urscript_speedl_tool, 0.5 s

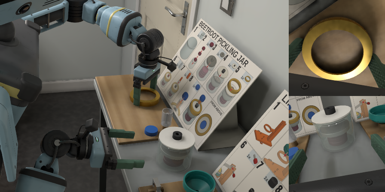R 22 623 756, 96 17 23, 23 1 -97, 110. L 55 664 1109, 0 100 0, -48 0 -88, 110. Base. Camera 690, 4 52 86, 100 -8 0

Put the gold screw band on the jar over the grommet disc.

speedl(in_tool([-0.003, -0.003, 0.027, 0.00, 0.00, 0.00]), a=5) # right
rq_move(0) # right
speedl(in_tool([0.002, 0.001, -0.029, 0.00, 0.00, 0.00]), a=5) # left
rq_move(32) # left
set_base([0.000, 0.000, 0.000])
